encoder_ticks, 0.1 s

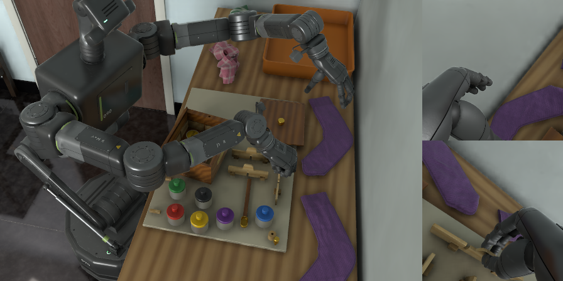R joints 103 -1 -93 65 64 -63 53, 629 122 63, 0 0 -100, 94 35 0, 2, tips 15 37 125, 24 54 126, 6 54 126, -10 41 66, -22 39 60. L joints 103 45 -63 74 67 -85 24, 660 322 222, 0 0 -100, -100 0 0, 96, tips 15 12 123, 21 -106 124, 4 -106 125, -13 -107 122, -28 -104 102. Torso joints 168. Camera 867 -646 1074, -35 56 -75, 85 53 0
3215,2039,995,2786,2780,1328,2647,2,15,37,125,24,54,126,6,54,126,-10,41,66,-22,39,60,3225,2560,1331,2890,2810,1083,2326,96,15,12,123,21,-106,124,4,-106,125,-13,-107,122,-28,-104,102,168

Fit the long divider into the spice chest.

3215,2039,994,2786,2780,1328,2648,0,16,48,121,22,47,124,6,50,123,-10,41,64,-21,39,58,3225,2560,1331,2890,2810,1083,2326,96,15,12,123,21,-106,124,4,-106,125,-13,-107,122,-28,-104,102,168
